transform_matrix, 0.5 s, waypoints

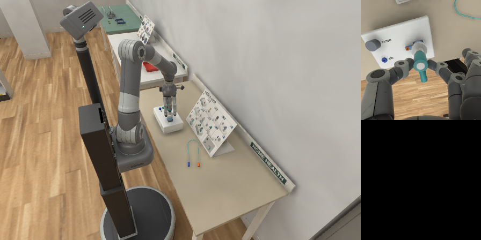R 386 324 225, -1 -5 -100, -26 -96 5, 24, tips 0 -26 175, 30 94 177, 0 22 178, -30 98 175. Base. Camera 0 -812 1169, 29 69 -67, 93 -36 3
matrix: 0.966 -0.258 -0.012 0.386 -0.258 -0.965 -0.047 0.324 0.001 0.049 -0.999 0.225; gripper: 0.024; thumb: 0.000 -0.026 0.175; index: 0.030 0.094 0.177; middle: 0.000 0.022 0.178; ring: -0.030 0.098 0.175
base: 0.000 0.000 0.000

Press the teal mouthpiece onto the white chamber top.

matrix: 0.973 -0.232 -0.011 0.387 -0.232 -0.971 -0.047 0.324 0.000 0.049 -0.999 0.214; gripper: 0.009; thumb: 0.000 -0.001 0.165; middle: 0.000 -0.017 0.158; ring: -0.030 0.098 0.176
